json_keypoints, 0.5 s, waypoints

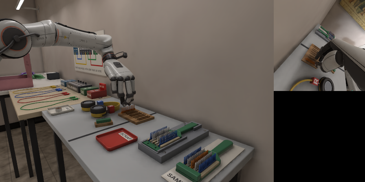R 725 -34 68, 0 0 -100, -26 -97 0, 9, tips 21 52 176, 34 81 178, 9 82 178, -14 57 94, -31 55 85. Camera 157 -544 285, 77 60 -22, 61 -79 -2
{"arm": {"points": [724.7, -34.6, 188.0, 728.9, -20.5, 68.0, 721.6, -48.1, 67.9], "thumb": [21.0, 51.7, 176.3], "index": [34.1, 81.4, 178.3], "middle": [9.5, 81.8, 178.0], "ring": [-13.6, 57.0, 93.6], "little": [-30.6, 55.4, 84.8]}}

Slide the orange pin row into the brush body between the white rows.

{"arm": {"points": [725.3, -35.4, 159.1, 729.6, -21.2, 39.2, 722.3, -48.8, 39.1], "thumb": [21.1, 51.6, 176.3], "index": [33.5, 82.0, 178.5], "ring": [-13.7, 57.0, 93.7], "little": [-30.2, 55.0, 84.2]}}
